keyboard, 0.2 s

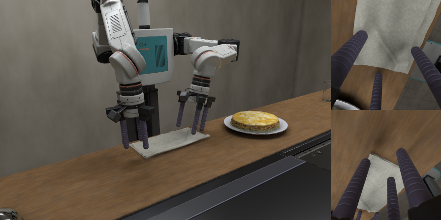R -100 314 694, 3 100 1, -95 3 -31, 55. L 79 331 843, -23 96 -13, -87 -15 47, 88. Camera 360, -1 29 96, 100 5 0

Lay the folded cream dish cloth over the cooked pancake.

R> d15 f2 w1 e1 j1 L> d13 r3 s8 i3 q4 l4 x27
